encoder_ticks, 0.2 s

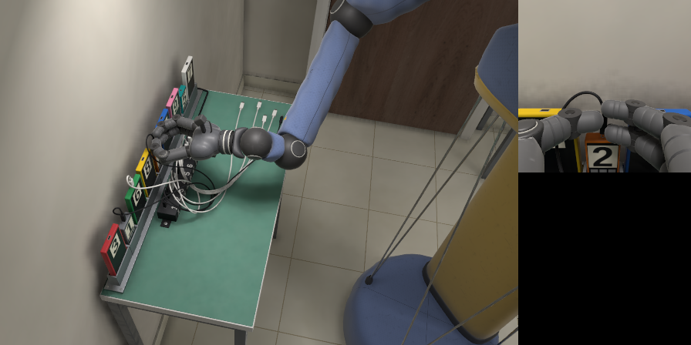R joints 9 42 -48 100 72 -42 119, 762 -510 953, 80 -57 -20, -59 -80 -6, 0, tips 0 -13 159, 15 5 160, -15 11 160. Torso joints 929. Base. Camera 896 324 1889, -28 -54 -79, -91 41 4
2150,2529,1496,3182,2862,1574,3406,0,0,-13,159,15,5,160,-15,11,160,929,0,0,2048

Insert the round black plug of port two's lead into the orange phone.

2149,2528,1496,3176,2859,1576,3412,0,0,-7,156,15,1,158,-15,6,158,929,0,0,2048
